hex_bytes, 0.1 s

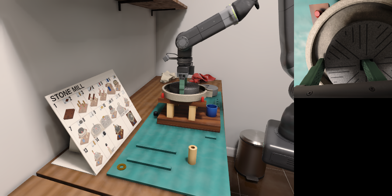R 167 279 854, 0 100 1, 32 -1 95, 71. Camera 1258, -1 35 94, 100 2 0

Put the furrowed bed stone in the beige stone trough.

8068027B380080080059B
